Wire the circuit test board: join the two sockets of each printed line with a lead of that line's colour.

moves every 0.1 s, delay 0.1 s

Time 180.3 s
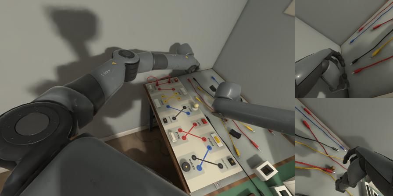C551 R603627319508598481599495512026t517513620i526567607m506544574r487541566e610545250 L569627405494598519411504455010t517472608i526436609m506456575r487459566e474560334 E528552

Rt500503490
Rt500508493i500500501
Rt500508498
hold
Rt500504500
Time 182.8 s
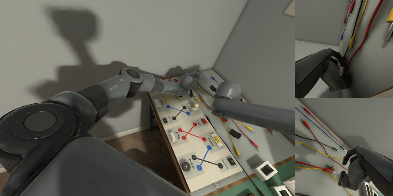C551 R603627319508598481599495512009t517528608i526564609m506544575r487540567e611545251 L573642402486575564409516461010t517472608i526436609m506456575r487459566e476576328 E528552

hold
Li499505500
Lt500498500i500505500
Li500505500
Lt500497500i500505500
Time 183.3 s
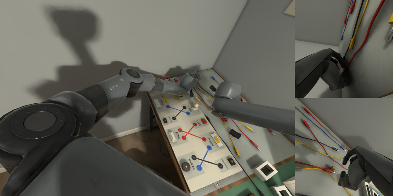C551 R603627319507598481599495512009t517528608i526564609m506544575r487540567e610545251 L573642402486575564409516461002t518468608i525442609m506456575r487459566e476576328 E528552

Lt500496500i500505500
Lt500501500i500501500
Lt501497498i500504498m500500499
Lt501493496i499507495m500500497r500500497
Lt501490495i499510494
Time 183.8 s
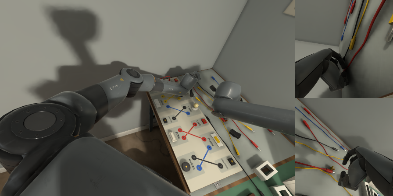C551 R603627319507598481599495512009t517528608i526564609m506544575r487540567e610545251 L573642402486575564409516461000t518466607i525445609m506456574r487459566e476576328 E528552

L495502498i499509494m500500497r500500497
Lt502489495i499511494m500500497r500500497
Lm500500497r500500497
Lm500500497r500500497
L495495498497500499500m500500497r500500497
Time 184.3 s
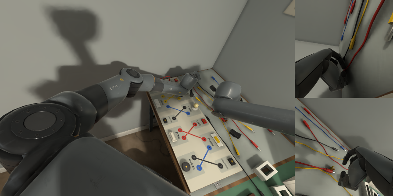C551 R603627319507598481599495512009t517528608i526564609m506544575r487540567e610545251 L573642402486575564409516462000t517466607i525445609m506456569r487459561e476576328 E528552

L495486498493499499500e513488500
L496479497490499498500t502491496i499509494m500500497r500499498e512481503
L496476494487499497500t502493497i499508495m500500497r500499498
L496480494486499497500t502495498i500505497
L496486495485499497500i500506496m500499498r500499499
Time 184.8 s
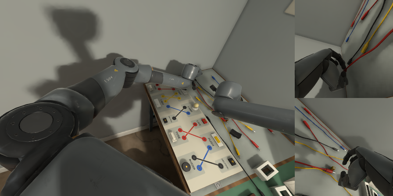C551 R603627319507598481599495512009t517528608i526564609m506544575r487540567e610545250 L573632400488585551410513458000t517466607i525445609m506456565r487458557e472568333 E528552

L497492497485499496500
L497496499485500496500t501495498i500505497
L496499500487500497500
L496499499490500497500t501494498i499506497
L496500497494500498500t501495498i499505497
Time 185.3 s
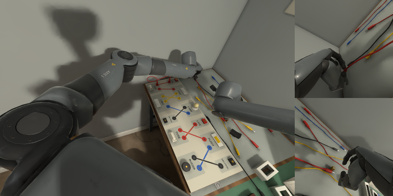C551 R603627319508598481599495512009t517528608i526564609m506544575r487540567e610545250 L573630399494596526411507455000t517466608i525445609m506455563r486458557e472562334 E528552

L497500497497499499500
hold
hold
R499489500500503499500t500499500i500501500 L498497499501502499500
R502478501499506497500t500493501i501507500 L499495499501503498500
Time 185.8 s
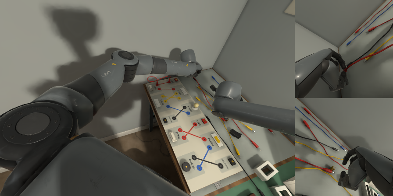C551 R603626319507598481599495511010t517528608i526564609m506544575r487540567e610545250 L573630399495597522411506454000t517466608i525445609m506455563r486458557e473562334 E528552

R509477505499505496500t500488500i501512500 L498496491498504498500
R514485509499501497500t500486505i501516506 L496500482494505499500
R511499507500496500500t499484512i501517513e502497496 L494503482493504499500
R505511502500493502500t500484514i501514514 L494504487495502500500
R500510499500494501500 L495503492497501500500
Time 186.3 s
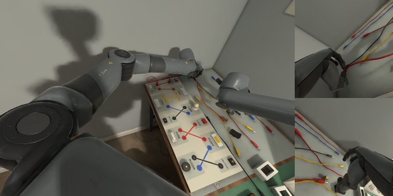C551 R609620322510597480599492510039t517509617i527586620m506544575r487540567e610542251 L573630394499599516408505460000t517466608i525445609m506455563r486458557e470561335 E528552

Ri500503503
hold
hold
hold
hold
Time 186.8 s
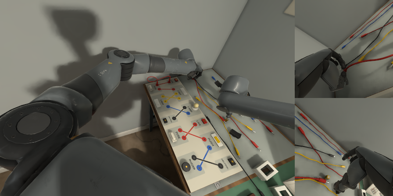C551 R609621322511597480599492514050t517501623i528592625m506544575r487540567e611542250 L573630393499599514408505461000t517466608i525445609m506455563r486458557e470561335 E528552

R496510504503500498500
R494520507505500496500
R493525507506499494500
R494526505506499494500
R496523503
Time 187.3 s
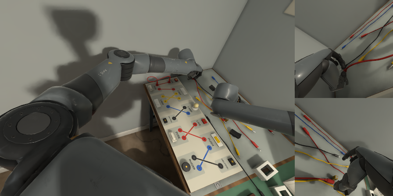C551 R608630325517598487598485514050t517501623i528592625m506544575r487540567e609547253 L573630393499599514408505461000t517466608i525445609m506455563r486458557e470561335 E528552

R498518500
R504509502
R509503504
R512501504 L497500498
R512501504e502499497
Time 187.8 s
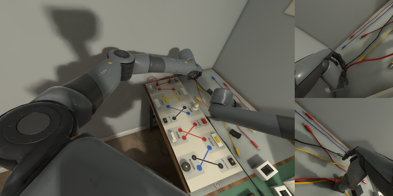C551 R611636327518598489598483513052t517500623i528592625m506544575r487540567e608552255 L573630394499599514408505461000t517466608i525445609m506455563r486458557e470561335 E528552

R510501504
R507501503
Rt500503501
hold
Rt501503501
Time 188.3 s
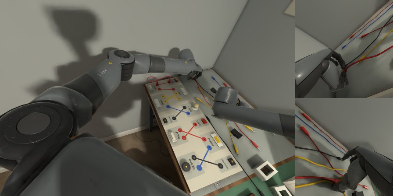C551 R615636328518598489598483514052t516500623i528592625m506544575r487540567e608551254 L573630394499599514408505461000t517466608i525445609m506455563r486458557e470561335 E528552

hold
hold
R499491498499500500500t501500500i500498499
R498480497498501501500t500499500i499492492
R492473492497503504500i499488485
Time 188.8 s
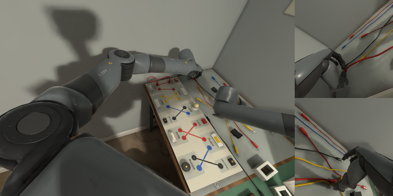C551 R615633328518598488598484513050t517501624i527590624m506544575r487540567e608550254 L573631394499599514408505461000t517466608i525445609m506455563r486458557e470561335 E528552

R486473487495504506500i500489486
R486488485495502507500i499490492e506491489
R490505486497501506500t500499500i499490498e504498492
R495509492498501503500i499489500 Le522500493
Rt501511501i500496498m500500499r500500499
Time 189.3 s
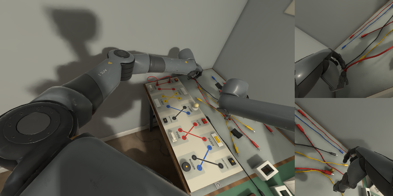C551 R610626321507598482599495510042t517498624i526570609m506544575r487540567e611544250 L573630394499599514408505461000t517466608i525445609m506455563r486458557e470561335 E528552

Rt500501500i500498500m500500501
Rt500503498i500498500m500500501
R498500499t500505492
Rt500513484
Rt500512486r500500501
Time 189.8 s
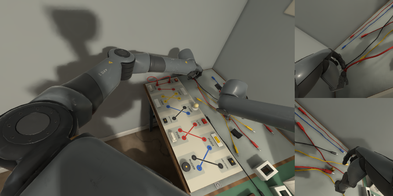C551 R610627321507598481599495510030t517508620i526565609m506544575r487540566e611544250 L573630394499599514408505461000t517466608i525445609m506455563r486458557e470560335 E528552

Rt500510491
Rt500509497
Rt500511499 Lt502496499i499506496
Rt500507498i499492497m500500498r500500498
Rt500499500i500500501m500500499r500500499
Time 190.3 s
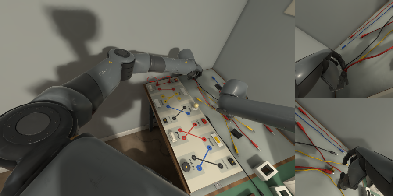C551 R610627321507598481599495510012t517525608i526564609m506544575r487540567e611544250 L573630394499599514408505461000t517466608i525445609m506455563r486458557e470560335 E528552

Rt500501501i500502501
Rt501506499i500497498m500500499
R497501501498499500500t500502500i500501500m500500501r500500501
R496505504493498498500t500501500
R494508508488497496500t499499501
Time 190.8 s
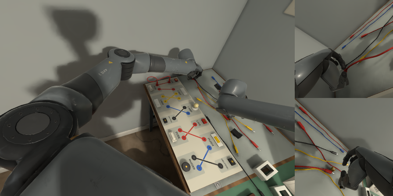C551 R610627322507597479599495511007t518529607i525562608m506544574r487540566e610544251 L573630394499599514408505461000t518467608i525446609m506455563r486458557e470560335 E528552

R493511510485496495500
R492513510485495494500i500501500
R493515509485495494500
R494515507486496495500 Lt501494497i500505497
R495513505486496495500
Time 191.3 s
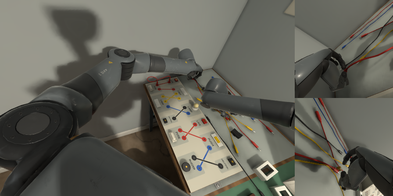C551 R608634326519587454597489521009t517528608i526565609m506544575r487540567e600551265 L573630394499599514408505461000t518467608i525446609m506455563r486458557e470560335 E528552

R495513503488496496500
R497512501493497497500
R498511500498499499500
R498509499
R498507499
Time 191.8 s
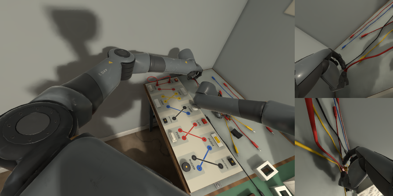C551 R607640327526578443595488527009t517528608i526565609m506544575r487540567e591558272 L573630394499599514408505461000t518467608i525446609m506455563r486458557e470560335 E528552

R499504499
hold
Ri500500501
hold
R498503499
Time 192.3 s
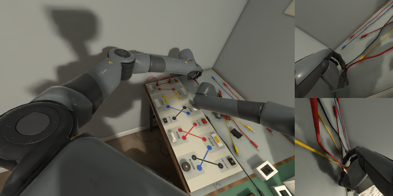C551 R607641327526578443595487527009t517528608i526564608m506544575r487540567e591559272 L573630394499599514408505461000t518467608i525446609m506455563r486458557e470561335 E528552

Rt501504500i500497501
R498502498t500505500i499496501
Ri499495500
R498502498i500499500
Rt500502500
hold
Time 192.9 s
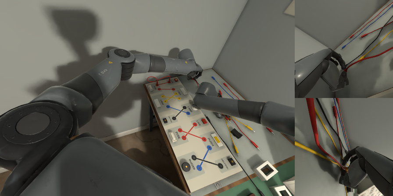C551 R607640327526578443595487527004t517533608i525562609m506544575r487540567e591558272 L573630394499599514408505461000t518467608i525446609m506455563r486458557e470560335 E528552

Rt500503500
Rt500503500
Rt500503500
Rt500503500
Rt500500499
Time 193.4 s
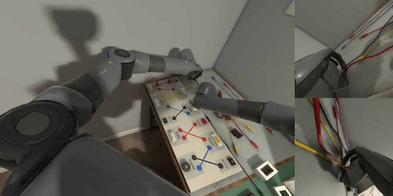C551 R607640327526578443595488527001t517536608i525563609m506544575r487540567e591558272 L573630394499599514408505461000t518467608i525446609m506455563r486458557e470560335 E528552

Rt501500498i500496498m500500499r500500499
Rt501502498i500495498m500500498r500500498
Ri500494498m500500497r500500497
Rt501503499i500495498m500500497r500500497
Ri500495498m500500497r500500497
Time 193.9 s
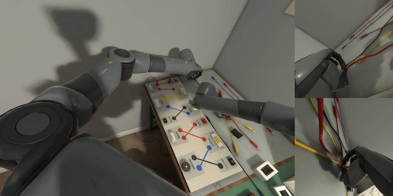C551 R607640327526578443595488527000t518538606i525561608m506544573r487540565e591558272 L573630394499599514408505461000t518467608i525446609m506455563r486458557e470560335 E528552

Rt501504499i500495498m500500497r500500497
Rt500504498i499494498m500500497 Li500504498
Rt500505497i499493497m500500497r500501498
Rt501506497m500500497r500501498
Rt501507497i499492496r500501498
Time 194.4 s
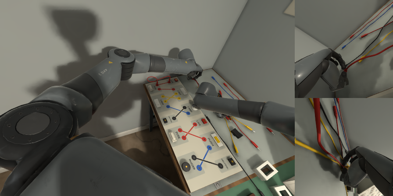C551 R607640327526578443595488527000t517539606i525560608m506544568r487541561e591558272 L573630394499599514408505461000t518467608i525446609m506455563r486458557e470560335 E528552

Ri499491496m500500498r500501498
R498501498500499501500t501508496m500501498r500501498
R498496498502497503500i499490495
R498490499504495506500t502509496r500501499
R498484500507493509500 L497497497499498499500
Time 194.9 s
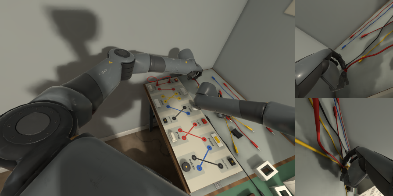C551 R607640327526579445595489529000t517539607i525560609m506545565r487542558e593557271 L573630394499599514408505461000t518467608i525446609m506455563r486458557e470560335 E528552

R499479500508492510500e525477478 L496494497497495497500
R498478501508491510500 L495491498495491494500
R497479503508491510500 L494488498494487492500
R496479504507492510500 L494486497493486492500
R496479505507492510500 L494486496492486492500t501494497
